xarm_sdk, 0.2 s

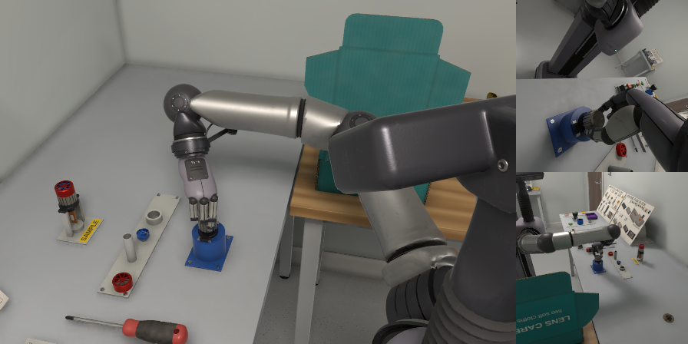R 462 -230 83, 0 1 -100, -67 74 0, 18, tips 13 17 105, 12 59 105, 6 36 62, -8 34 56. Base. Camera 102 297 658, 36 -72 -60, -89 -45 1
arm.set_servo_cartesian([462.0, -230.2, 82.5, 179.9, 0.4, -137.7])
arm.set_gripper_position(189)
arm.move_thumb(12.8, 17.3, 104.6)
arm.move_index(12.4, 59.3, 105.1)
arm.move_middle(5.6, 36.3, 62.0)
arm.move_ring(-8.5, 33.8, 55.9)
base.move(0.0, 0.0, 0.0)

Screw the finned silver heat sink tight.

arm.set_servo_cartesian([462.4, -230.3, 80.6, 180.3, 0.3, -158.7])
arm.set_gripper_position(14)
arm.move_thumb(12.8, 27.3, 102.6)
arm.move_index(13.4, 52.3, 104.1)
arm.move_middle(5.6, 36.3, 60.0)
arm.move_ring(-8.5, 33.8, 53.9)
base.move(-0.1, 0.1, 0.0)
